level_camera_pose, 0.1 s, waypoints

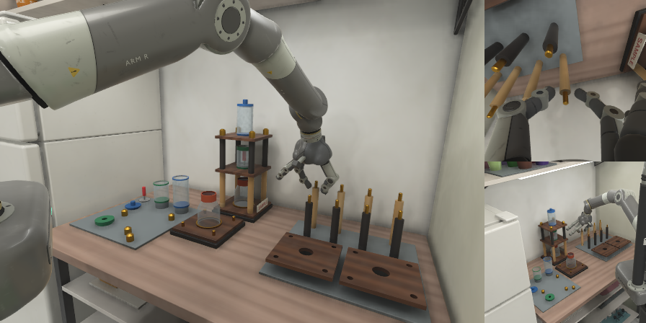R 245 259 843, 23 92 32, -70 -7 71, 36, tips 0 -31 176, 30 125 157, 0 28 178, -30 124 157. Base. Camera 417, 0 21 98, 100 -2 0
R561565461523592532430493571036t500500500i500500500m500500500r500500500 B500500500

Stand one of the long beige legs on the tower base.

R561566461524592532429494570029t500504500m500496500r500500501
